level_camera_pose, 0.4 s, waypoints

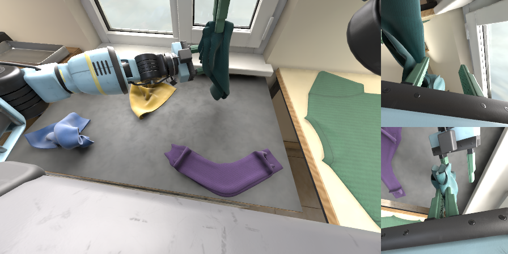R 69 131 387, 0 100 0, -33 0 94, 6. L 67 237 432, 94 2 33, -28 -50 82, 60. Base. Head 9 57. Camera 590, 0 84 54, 100 0 0
R517533347500600500467500594006 L517559358594502533472450582060 B500500500 E500500

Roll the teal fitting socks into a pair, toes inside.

R517535349500600501467500594003 B499500500
